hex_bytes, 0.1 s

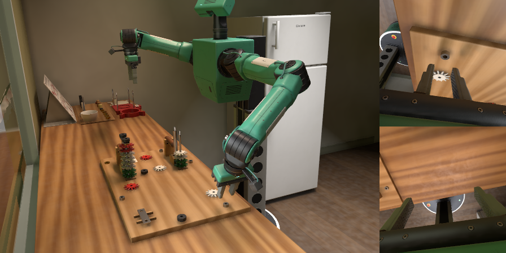R -295 270 1703, 0 100 0, -32 0 95, 110. L 93 513 952, -16 89 43, -93 2 -38, 31. Base. Camera 580, -1 30 96, 100 4 0

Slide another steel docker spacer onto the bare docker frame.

80080080080080080000082B805842800800800B88800800800
